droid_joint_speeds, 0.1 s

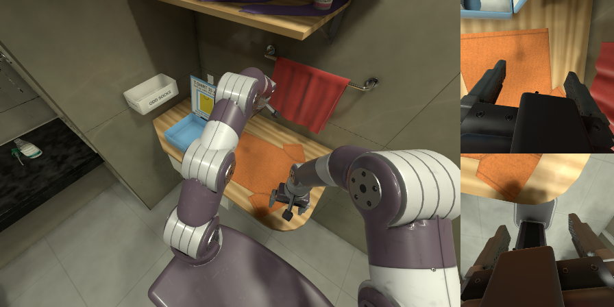R joints -39 22 23 108 -1 27 20, 338 32 1030, 0 0 -100, 33 -94 0, 94. L joints 10 40 11 72 -22 39 82, 609 345 1113, 28 30 -91, 94 -26 21, 94. Torso joints 822. Base. Head 35 52. Camera 5 45 1690, 50 35 -79, 57 -82 0

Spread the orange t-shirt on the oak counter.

[-0.09, -0.04, 0.03, 0.05, -0.01, -0.07, -0.52, 0.00, 0.07, -0.13, 0.11, 0.23, 0.01, 0.01, 0.07, 0.00, 0.000, 0.000, 0.000, 0.00, 0.00, 0.00]
